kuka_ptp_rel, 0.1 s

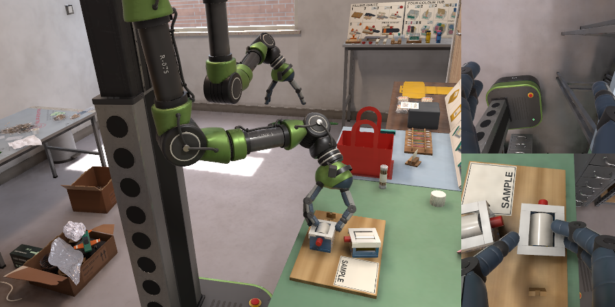R joints -34 -3 91 -47 -78 -156, 423 -161 65, -11 -63 -77, -99 2 13, 43, tips 0 -30 145, 12 23 146, -12 36 147. L joints 79 -8 116 42 -97 99, 224 548 140, 4 10 -99, 99 -17 3, 126, tips 0 75 145, 12 -74 147, -12 -74 147. Torso joints 729. Base. Camera 457 -997 648, -27 87 -42, 96 26 -8

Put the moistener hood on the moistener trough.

R: GRIP(27.9)
